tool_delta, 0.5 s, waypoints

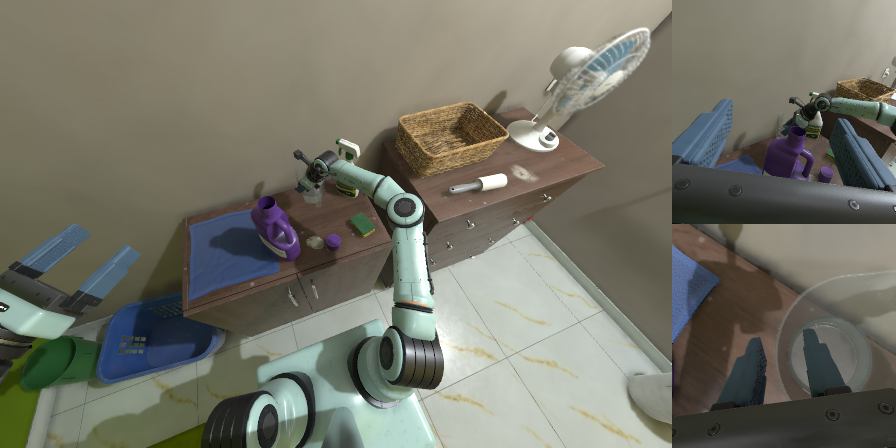R -138 690 610, -49 82 31, 45 -7 89, 38. L -367 315 156, 34 7 94, 94 3 -34, 94. Camera 808, 0 85 53, 100 0 0

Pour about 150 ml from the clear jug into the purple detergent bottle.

R500499508500500500462 L500500500
